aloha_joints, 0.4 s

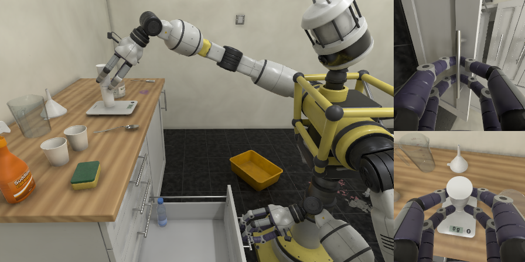R joints 113 4 -77 40 -104 74 -69, 1102 -67 867, 66 17 -73, 27 -96 2, 36, tips 30 -30 234, 29 32 235, -29 26 234, -29 -24 233. L joints -17 29 -58 138 -61 -78 -112, 404 198 219, 88 11 -47, 46 6 88, 0, tips 30 6 232, 29 -12 237, -29 -9 235, -29 9 233. Torso joints 317. Camera 561 958 1188, 9 -87 -48, -99 -11 0
[-0.300, 0.506, -1.016, 2.406, -1.073, -1.355, -1.948, 0.00, 0.030, 0.006, 0.232, 0.029, -0.012, 0.237, -0.029, -0.009, 0.235, -0.029, 0.009, 0.233, 1.980, 0.078, -1.352, 0.693, -1.817, 1.285, -1.209, 0.18, 0.030, -0.030, 0.234, 0.029, 0.032, 0.235, -0.029, 0.026, 0.234, -0.029, -0.024, 0.233, 0.317]

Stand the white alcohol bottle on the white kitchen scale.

[-0.302, 0.505, -1.017, 2.404, -1.076, -1.355, -1.944, 0.00, 0.030, -0.017, 0.220, 0.029, 0.034, 0.210, -0.029, 0.033, 0.211, -0.029, -0.028, 0.212, 1.971, 0.086, -1.348, 0.700, -1.808, 1.283, -1.214, 0.10, 0.029, -0.013, 0.229, 0.029, 0.007, 0.226, -0.029, 0.011, 0.228, -0.029, -0.010, 0.228, 0.317]
